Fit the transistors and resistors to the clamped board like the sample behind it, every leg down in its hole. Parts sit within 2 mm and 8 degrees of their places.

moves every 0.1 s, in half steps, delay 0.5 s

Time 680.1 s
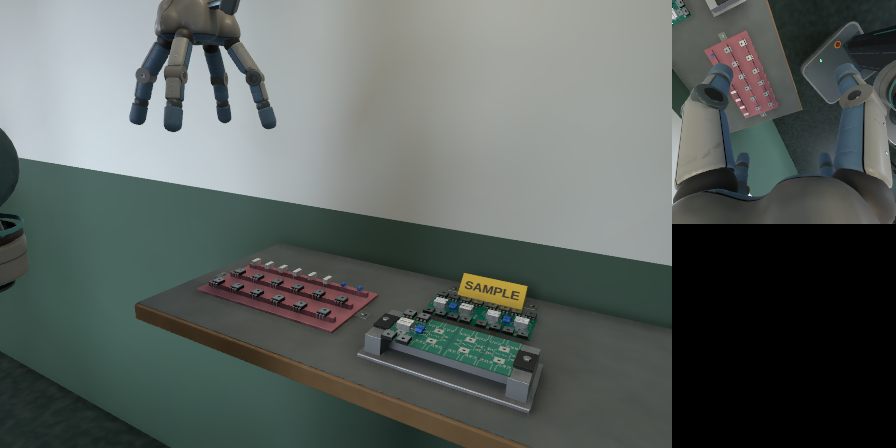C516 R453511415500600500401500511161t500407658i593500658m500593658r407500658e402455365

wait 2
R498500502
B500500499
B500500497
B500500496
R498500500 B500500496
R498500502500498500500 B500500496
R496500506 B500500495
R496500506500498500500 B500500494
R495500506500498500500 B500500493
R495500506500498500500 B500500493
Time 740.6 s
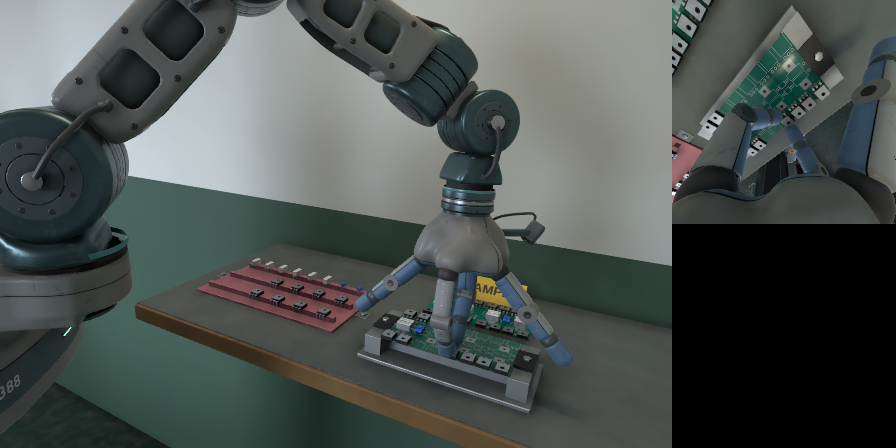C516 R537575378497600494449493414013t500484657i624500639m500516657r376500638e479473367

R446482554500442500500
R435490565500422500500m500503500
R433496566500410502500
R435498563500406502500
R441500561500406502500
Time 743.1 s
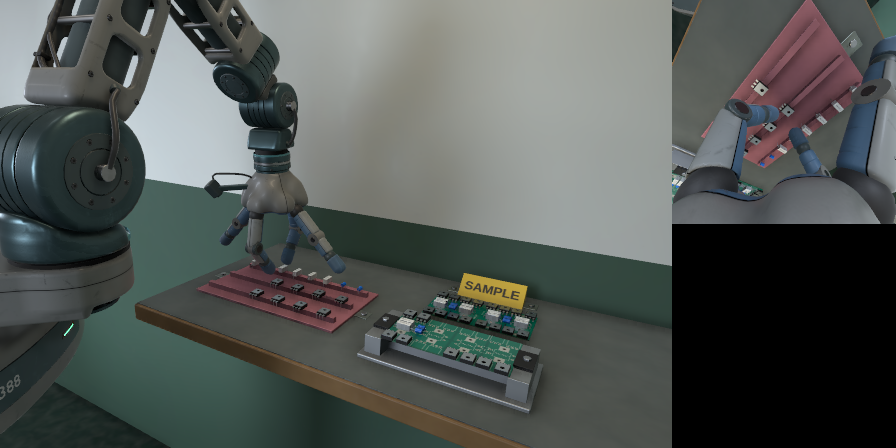C516 R476574440504600505552493585026t500477657i624500639m500523657r376500638e448462386

R500508500t500502499m500497499
R500516500500502502500i498500502m500496498r502500502
R500518500t500504500i500500499m500495500r500500499
R502516500t500503501
R500512500t500503501m500497501r499500499
R500506500t500501499m500498499
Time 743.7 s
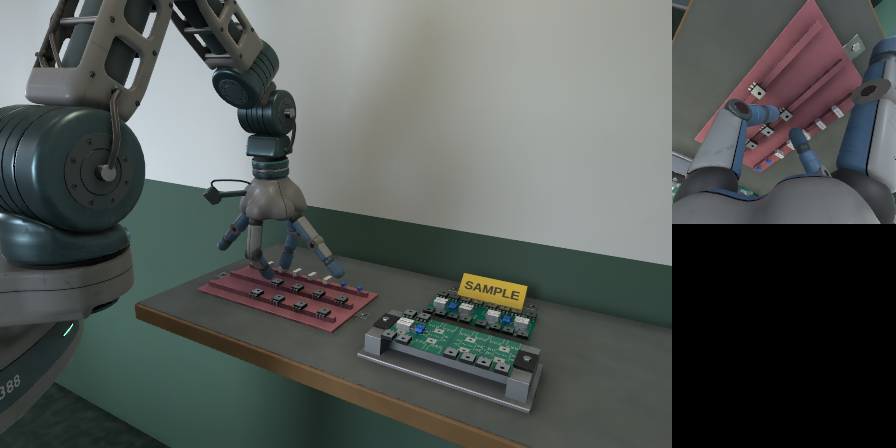C516 R476575440504600506551493586026t500477657i624500639m500523657r376500638e449463387

Rt500502499i498500502m500496499r502500502
Ri499500500m500498499r501500500
Rt500502500i498500502m500498499r502500502
Rt500503501i501500499m500497501r499500499
Rt500503501m500498501
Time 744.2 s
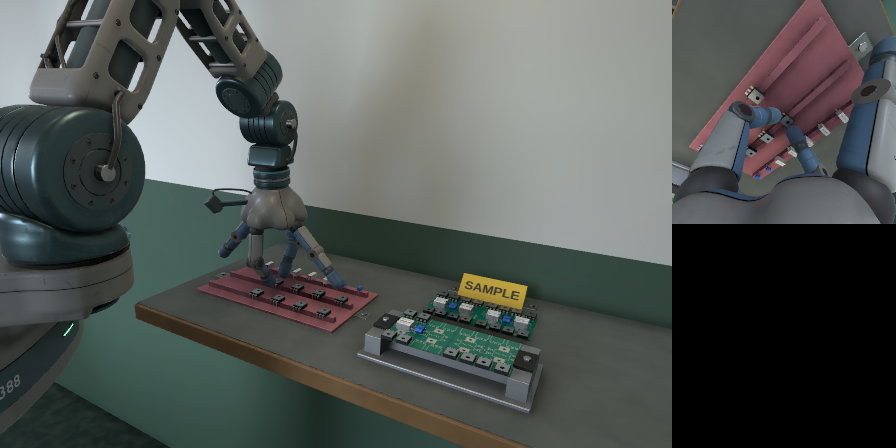C516 R476580440503600506552493585017t500482658i624500639m500518657r376500638e450465389

Rt500504500m500498501
Rt500505500i501500499m500496500
Rt500505500m500496500
Rt500505500m500496500
Rt500499500
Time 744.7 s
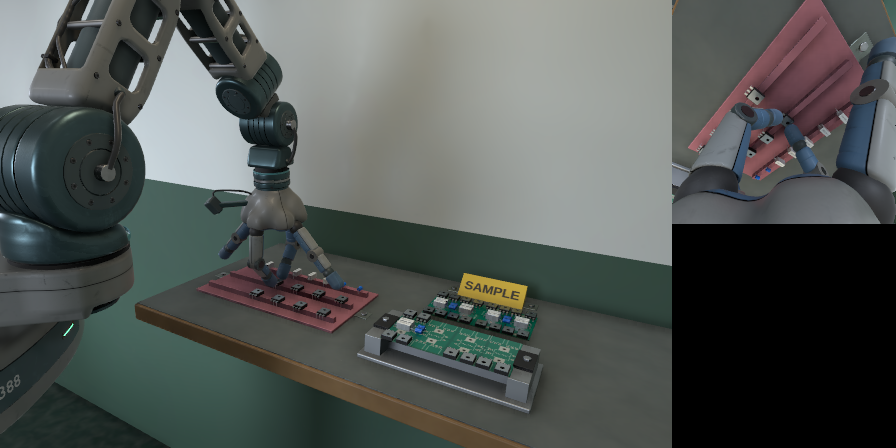C516 R476580440503600506552493585010t500485657i623500639m500514657r377500639e450465389

Rt500503498i499500501m500497498r501500501
Ri497500502r503500502
Ri497500503r504500503
Ri496500503r504500503
R500502500i494500505r505500504
hold
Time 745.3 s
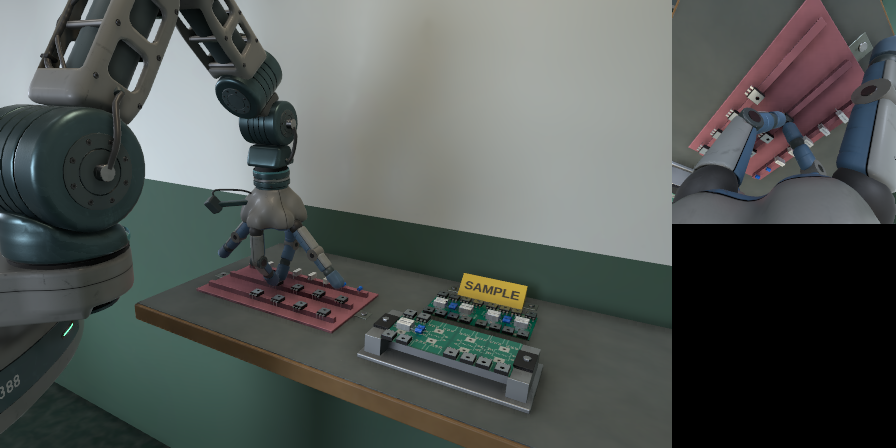C516 R476579440503600506552493585002t500489658i624500638m500510658r376500638e450465389

hold
Rr503500502
R500500500
R500498500
R500496500
R500488500
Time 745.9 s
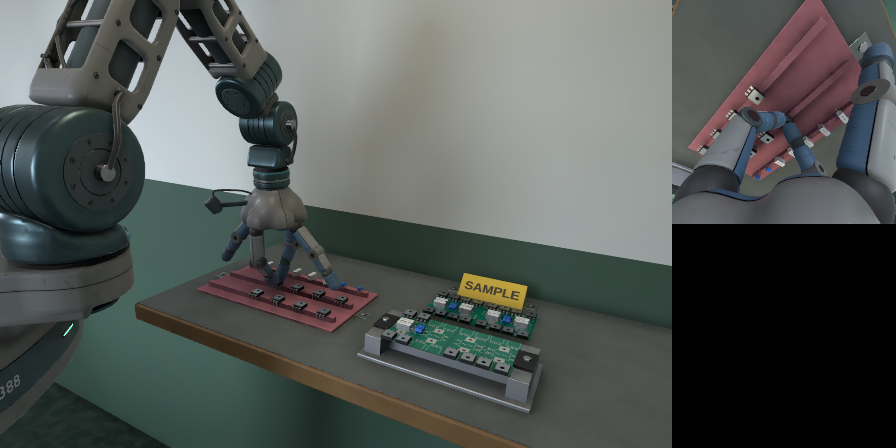C516 R476580440503600506552493585002t500490658i617500644m500511657r383500643e450465389

R502480498500502500500
R507466491500512500500
R517458483500526500500
R533458465498546500500
R546466450498564500500
R556478443500578500500
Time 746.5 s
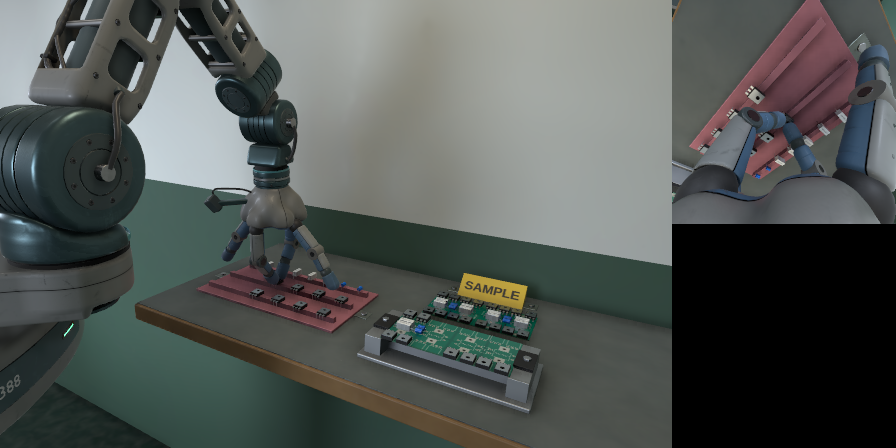C516 R476579440503600506552493585002t500490657i615500645m500511657r386500646e450464389

R557488439500588500500
R555496441500592500500
R554500446500592500500
R552500448498592500500
R550500448498592500500
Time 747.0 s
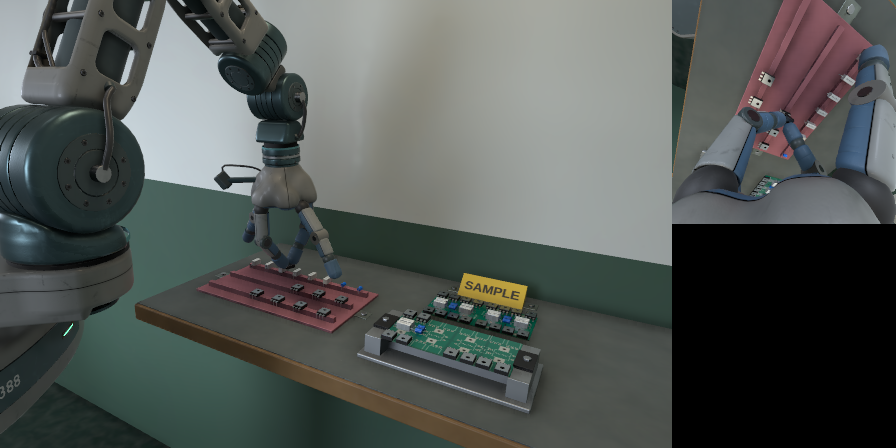C516 R482569433505600504576493564002t500490657i615500645m500511657r386500646e448461381

R548500450500592498500
R548500450500592498500
R550500448500592500500
R550500448500592500500e531510487
R552500446500592498500
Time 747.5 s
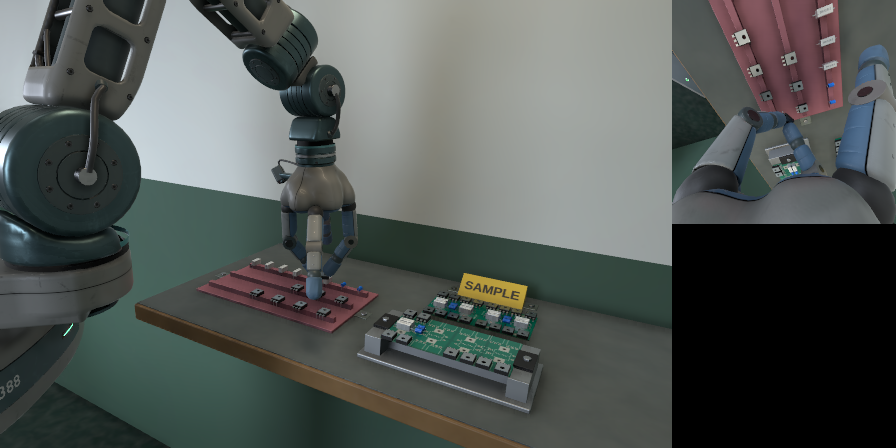C516 R497567417506600499599494486002t500490657i615500645m500511657r386500646e452460376

R554500446500592498500
R556500443500592500500
R557500441500588500500
R557502439500578500500
R552506444500566498500
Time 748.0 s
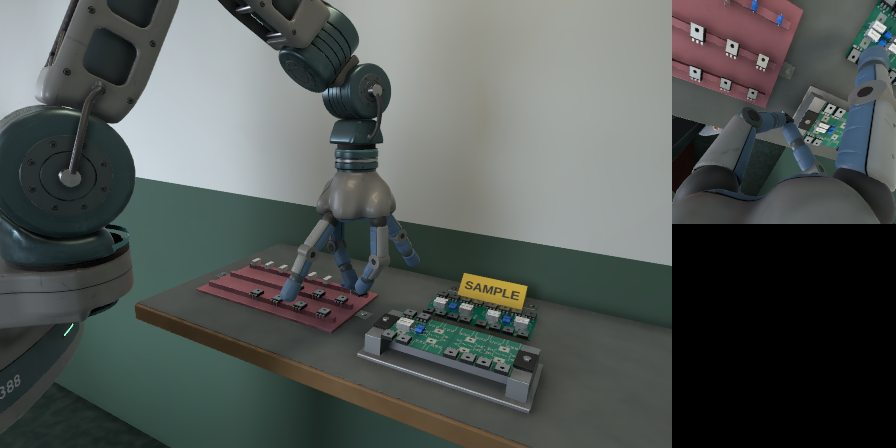C516 R510567404503600494554493416002t500490657i615500645m500511657r386500646e458462374

R542512454500550498500
R531514467500534500500
R519516482500518500500
R507514493
R502508500
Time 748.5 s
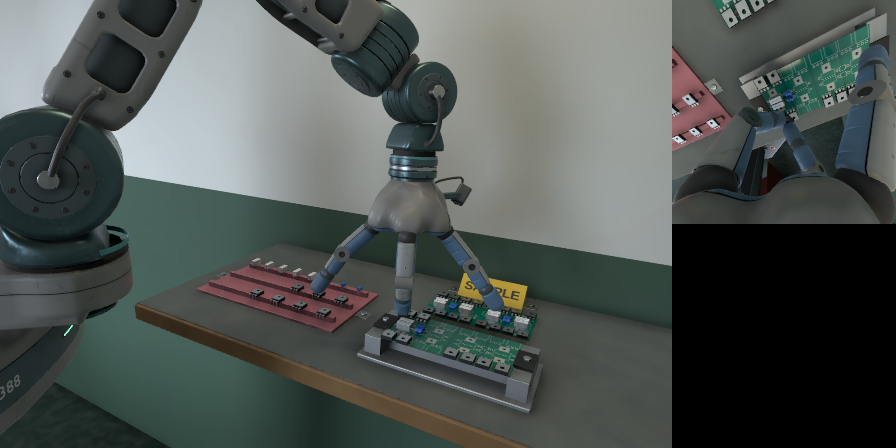C516 R525568388498600494475493403002t500490657i615500645m500511657r386500646e468466370

R500502500
hold
hold
R500506500
R500510500
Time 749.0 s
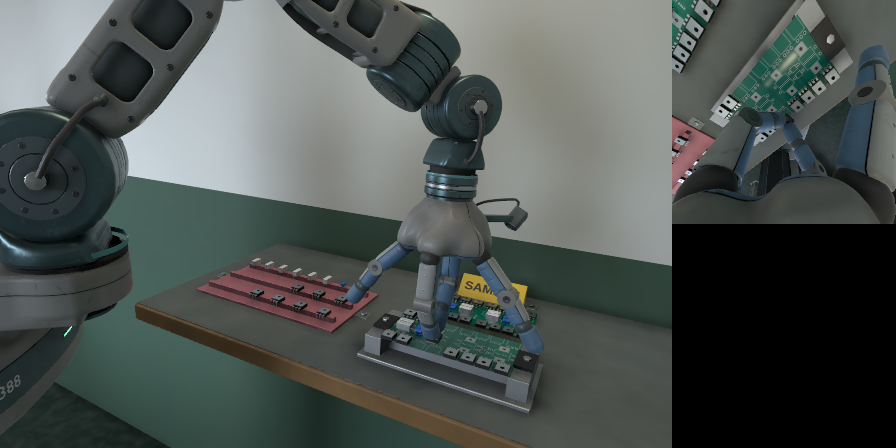C516 R532571380496600494449493414002t500490657i615500645m500511657r386500646e475469368

R500510500
R500508500
R500506500
R500504500
hold
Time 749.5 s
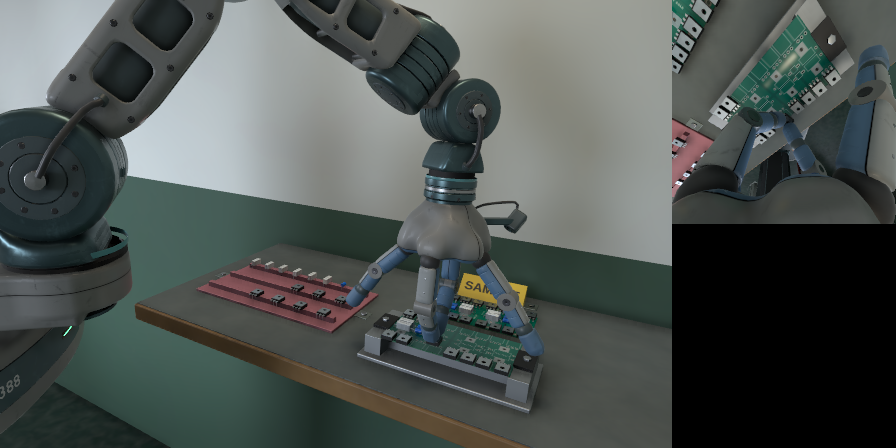C516 R532572380497600494449493414002t500490657i615500645m500511657r386500646e475470368

hold
R500500500
hold
hold
R500502500
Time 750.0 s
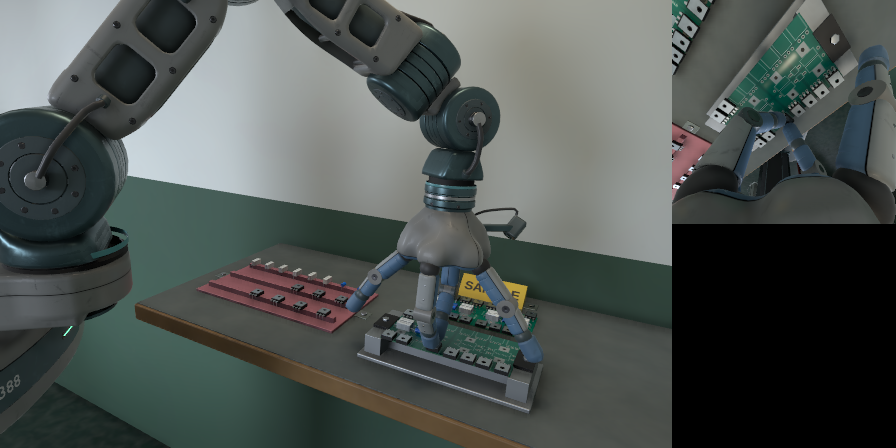C516 R532574380497600494449493414002t500490657i615500645m500511657r386500646e476470368

R500504500t500502499i499500500
Rt500500499i501500499m500498499r497500499
Rt500496500i506500495m500502500r495500496
Rt500494500i509500493m500505500r492500493
Rr493500494
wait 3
R500498500
